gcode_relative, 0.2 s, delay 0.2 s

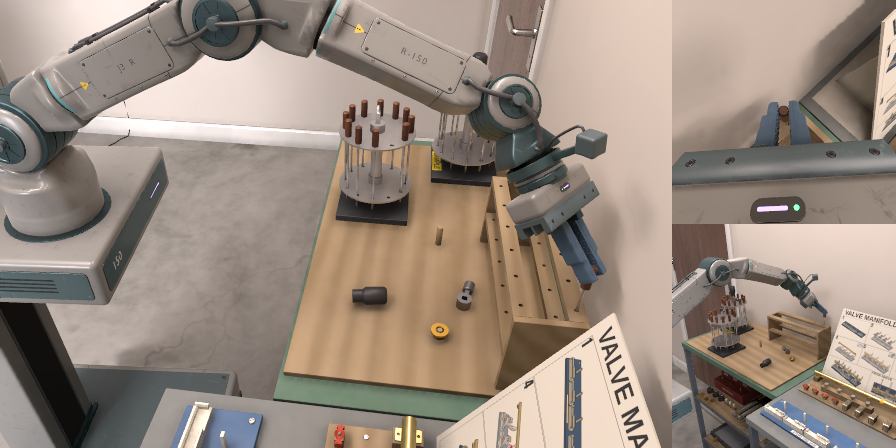R 840 -207 221, 50 -50 -70, -71 -70 0, 11. Camera 553 -733 691, -4 79 -61, 100 5 0

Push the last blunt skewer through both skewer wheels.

G91 G1 X-0.1 Y-0.2 Z45.9 A0.0 B0.0 C0.0 S0.0
